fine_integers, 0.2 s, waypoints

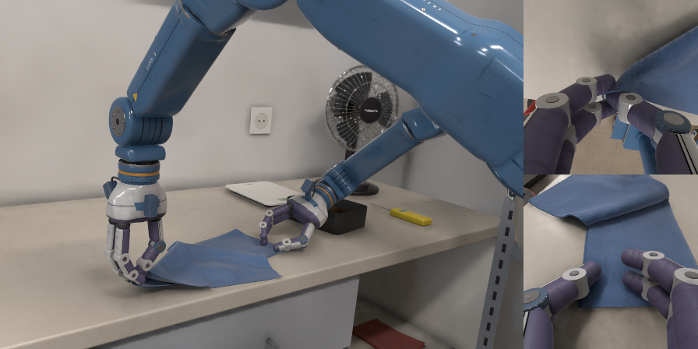R 645 82 18, -7 88 -48, 93 23 28, 18, tips 0 -17 145, 12 18 146, -12 18 146. L 567 419 44, 0 0 -100, 14 -99 0, 0, tips 0 4 145, 12 -4 148, -12 2 146. Camera -111 730 372, 76 -61 -21, -61 -79 8
64474,8240,1833,-12417,-18908,-10605,1836,0,-1748,14461,1152,1764,14645,-1151,1832,14626,56737,41895,4406,31337,2192,48,0,0,407,14490,1152,-383,14781,-1151,165,14559

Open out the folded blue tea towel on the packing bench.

64543,8206,1586,-12531,-18907,-10524,2054,0,-1924,14542,1151,1671,14602,-1152,1782,14583,56494,44177,3575,31307,2122,56,0,0,-1848,13129,1151,1795,13591,-1151,1814,13618
